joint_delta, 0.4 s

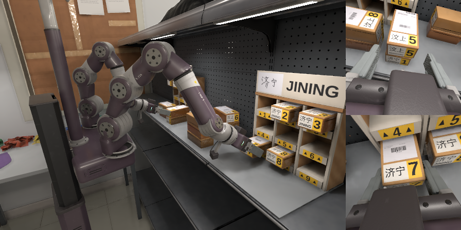R joints 52 27 14 111 -65 -36 32, 459 -508 54, 79 -15 -59, -18 -98 0, 73. L joints -38 -1 35 135 37 -56 -7, 425 47 90, 91 -7 -41, -8 -100 0, 91. Torso joints 802. Base. Camera -146 -903 423, 53 79 -31, 82 -57 -6

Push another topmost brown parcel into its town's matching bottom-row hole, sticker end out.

R465542485446509526527497 B500500500
